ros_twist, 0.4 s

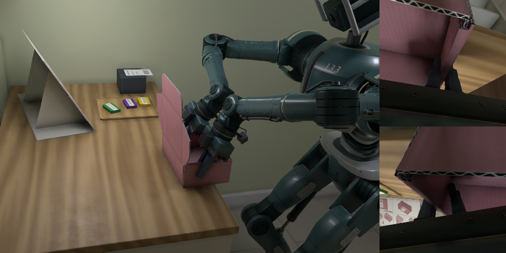R 527 -97 845, 58 -24 -78, -5 95 -32, 23. L 511 115 847, 43 2 -90, -6 100 0, 9. Base. Camera 837 1044 1464, -27 -86 -44, -96 26 7

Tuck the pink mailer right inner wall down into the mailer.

right_twist: {linear: {x: 0.000, y: -0.004, z: -0.024}, angular: {x: 0.00, y: 0.01, z: 0.00}}
right_gripper: {position: 0.021}
left_twist: {linear: {x: 0.000, y: 0.000, z: 0.000}, angular: {x: 0.00, y: 0.00, z: 0.00}}
left_gripper: {position: 0.006}
cmd_vel: {linear: {x: 0.000, y: 0.000}, angular: {z: 0.000}}
